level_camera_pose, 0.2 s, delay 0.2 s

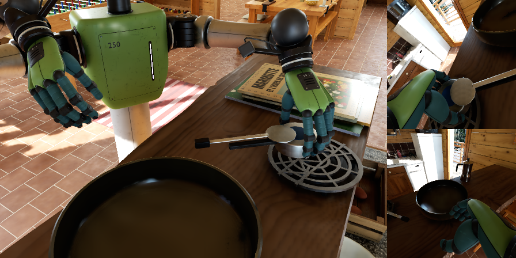R -185 263 483, 57 82 6, 9 1 -100, 60, tips 15 9 124, 21 85 125, 4 85 125, -13 85 122, -27 87 109. L 207 361 509, 0 100 0, -30 0 95, 75, tips 16 -3 125, 21 -93 125, 4 -93 125, -12 -86 122, -27 -88 110. Camera 1542, -1 55 83, 100 1 0
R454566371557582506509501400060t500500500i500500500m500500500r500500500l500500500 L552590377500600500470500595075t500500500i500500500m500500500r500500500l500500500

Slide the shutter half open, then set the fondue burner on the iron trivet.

R454565371557582506509501400060 L565597378500600500469500595060t501461495i499524499m500513499r500502500l499499499
